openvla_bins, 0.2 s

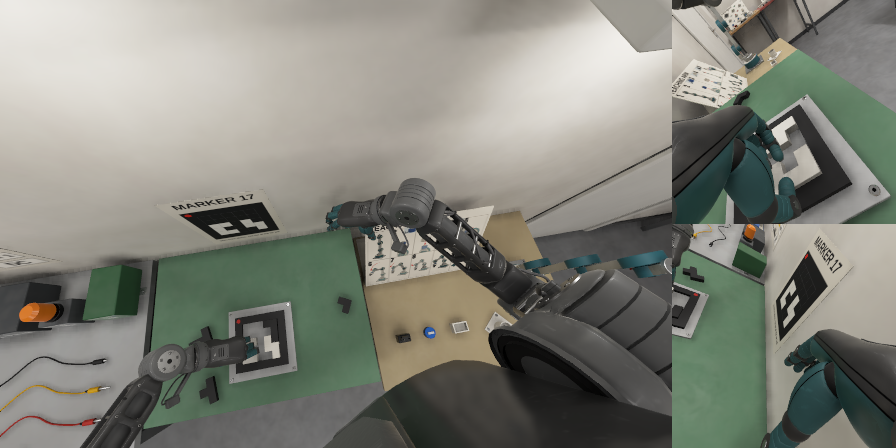R 41 20 650, 0 37 93, -96 -24 10, 96, tips 15 -12 123, 21 106 124, 4 106 125, -13 107 122. L -270 374 717, 3 36 93, -98 18 -4, 12, tips 18 -28 107, 18 -66 108, 6 -44 74, -10 -40 66. Base. Head -34 69. Camera 840, 0 -36 -93

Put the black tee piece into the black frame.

128 128 128 128 128 128 255 128 128 128 128 128 128 128 128 128 128 128 128 119 136 123 128 126 124 78 126 134 129 127 122 128 128 128 128 128 128 128 128 128 128 128 128
